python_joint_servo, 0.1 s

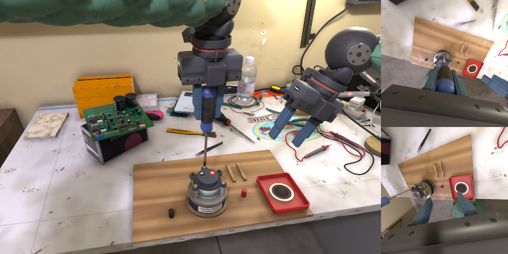R joints 121 77 -110 123 111 -72 65, 627 -363 923, 15 40 -91, -33 -84 -42, 60. L joints 121 8 -105 89 -59 80 56, 708 -199 997, 0 0 -100, -32 -95 0, 29. Torso joints 453. Camera 342 65 1261, 71 -43 -56, -52 -86 1
right.servo_j([2.110, 1.352, -1.924, 2.143, 1.935, -1.255, 1.131])
right.gripper.move(0.060)
left.servo_j([2.112, 0.132, -1.841, 1.561, -1.035, 1.404, 0.983])
left.gripper.move(0.029)
torso.move(0.453)

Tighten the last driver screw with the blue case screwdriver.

left.servo_j([2.168, 0.114, -1.911, 1.561, -0.967, 1.354, 1.446])
left.gripper.move(0.000)
